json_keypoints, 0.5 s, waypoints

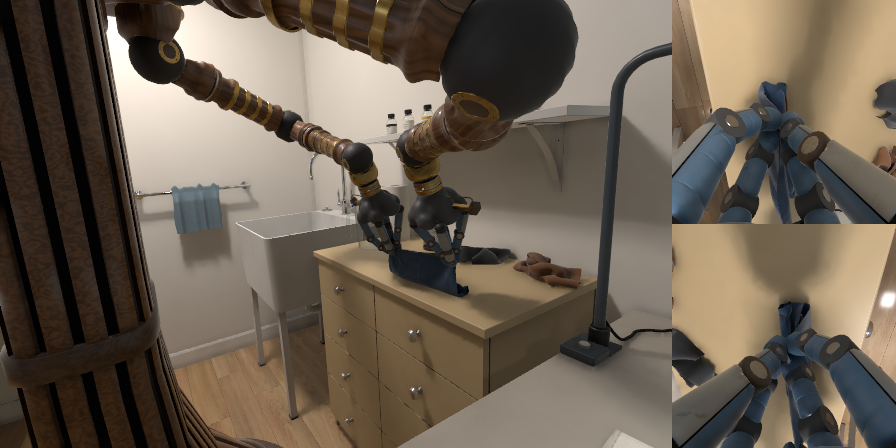R 623 -228 251, 38 0 -93, -65 71 -26, 0, tips 0 -7 182, 14 2 181, 2 10 184, -12 1 182. L 612 -22 238, 38 0 -93, 66 71 27, 0, tips 0 7 182, 15 -1 180, 4 -11 182, -10 -2 183. Base. Camera 0 -781 494, 48 86 -18, 86 -50 -7
{"right": {"points": [577.4, -228.0, 361.8, 629.0, -235.0, 253.2, 616.0, -220.8, 248.0], "thumb": [0.0, -7.0, 182.3], "index": [13.8, 1.9, 181.3], "middle": [2.2, 9.9, 183.7], "ring": [-12.2, 0.6, 182.4]}, "left": {"points": [566.6, -21.6, 348.8, 618.6, -15.0, 240.4, 605.5, -29.1, 235.1], "thumb": [0.0, 7.1, 182.4], "index": [14.5, -1.4, 180.3], "middle": [4.3, -11.2, 181.6], "ring": [-9.7, -1.9, 183.4]}, "base": [0.0, 0.0, 0.000]}

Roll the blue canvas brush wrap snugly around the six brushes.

{"right": {"points": [577.5, -228.4, 361.8, 629.1, -235.5, 253.2, 616.1, -221.2, 248.0], "thumb": [0.0, 13.0, 171.9], "index": [-11.0, 0.5, 166.6], "middle": [-0.4, -18.2, 167.6], "ring": [13.8, -0.2, 166.5]}, "left": {"points": [566.3, -21.7, 348.5, 618.6, -14.9, 240.3, 605.5, -29.0, 234.9], "thumb": [0.0, -12.6, 172.0], "index": [-8.1, 0.5, 166.9], "middle": [-0.1, 13.7, 166.3], "ring": [17.5, 0.2, 168.1]}}
